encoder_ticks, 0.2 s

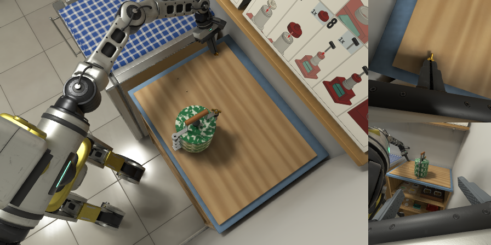R joints -27 34 83 139 -31 91 -54, 179 -270 313, 41 90 -14, 87 -33 37, 110. L joints 84 92 -114 47 -36 65 -89, 310 693 29, 44 -22 -87, -45 -89 0, 3. Torso joints 413. Base. Camera 451 22 1055, -12 30 -95, 93 38 0
1736,2429,2993,3633,1698,3083,1434,110,3000,3098,756,2582,1633,2785,1033,3,413,0,0,2048

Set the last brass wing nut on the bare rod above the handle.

1736,2429,2993,3633,1698,3084,1434,110,3018,3135,798,2650,1562,2783,1087,0,413,0,0,2048
